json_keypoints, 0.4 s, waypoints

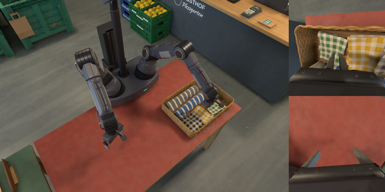R 442 -346 193, 0 0 -100, 34 -94 0, 110. L 564 357 72, 0 37 -93, 0 -93 -37, 14. Base. Camera 907 -464 1216, -48 34 -80, 59 81 -1
{"right": {"points": [442.1, -345.5, 312.7, 420.1, -284.8, 192.5, 464.3, -407.1, 193.0]}, "left": {"points": [564.1, 312.1, 182.8, 564.2, 341.4, 65.2, 564.1, 372.8, 78.0]}, "base": [0.0, 0.0, 0.000]}

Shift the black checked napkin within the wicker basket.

{"right": {"points": [442.1, -345.1, 312.9, 420.2, -284.5, 192.6, 464.3, -406.7, 193.2]}, "left": {"points": [537.8, 412.1, 191.8, 537.8, 416.2, 70.6, 537.8, 449.6, 76.5]}}
